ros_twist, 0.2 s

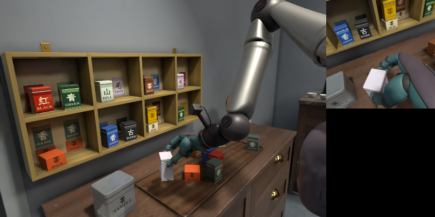R 503 66 945, 44 59 -68, 80 -60 0, 47, tips 15 15 124, 23 77 125, 7 78 125, -10 40 59, -21 39 54. Base. Camera 99 472 1241, 70 -68 -22, -70 -71 -4

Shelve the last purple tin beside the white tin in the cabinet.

twist: {linear: {x: 0.139, y: -0.001, z: 0.216}, angular: {x: -0.01, y: 0.00, z: -1.09}}
gripper: {position: 0.032}
thumb: {thumb_x: 0.000, thumb_y: 0.000, thumb_z: 0.000}
index: {index_x: 0.000, index_y: 0.000, index_z: 0.000}
middle: {middle_x: 0.000, middle_y: 0.000, middle_z: 0.000}
ring: {ring_x: 0.000, ring_y: 0.000, ring_z: 0.000}
little: {little_x: 0.000, little_y: 0.000, little_z: 0.000}
cmd_vel: {linear: {x: 0.000, y: 0.000}, angular: {z: 0.00}}
